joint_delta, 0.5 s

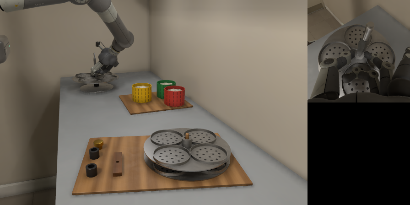R joints 7 75 44 74 -22 69 -44, 554 360 98, -45 54 -71, 74 67 4, 24, tips 0 -23 176, 30 127 155, 0 25 177, -30 -25 119. Torso joints 917. Base. Camera 277 -1125 434, 37 87 -33, 92 -39 -1

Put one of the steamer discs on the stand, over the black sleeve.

R499526501488487489500485t500513495i500500500m500481493r500500501 B500500500
